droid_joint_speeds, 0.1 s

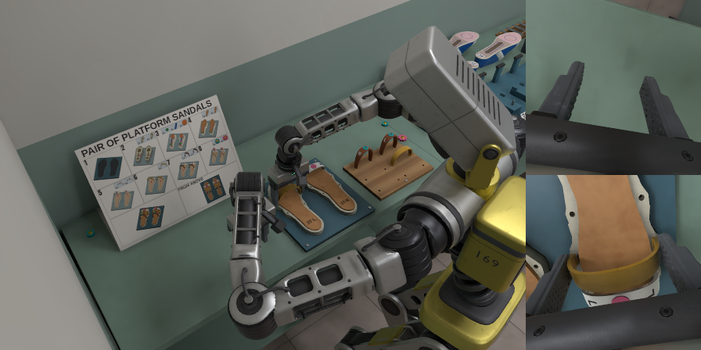R joints 88 -2 -103 64 -86 77 -102, 479 55 45, 0 0 -100, 21 98 0, 83. L joints 65 63 -64 113 81 -98 38, 400 280 100, 0 0 -100, 18 98 0, 56. Torso joints 375. Base. Camera -143 780 1060, 51 -51 -70, -72 -69 -3

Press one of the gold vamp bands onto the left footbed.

[0.00, 0.00, 0.00, 0.00, 0.00, 0.00, 0.00, 0.13, 0.00, 0.00, 0.00, 0.00, 0.00, 0.00, 0.00, 0.49, 0.000, 0.000, 0.000, 0.00]
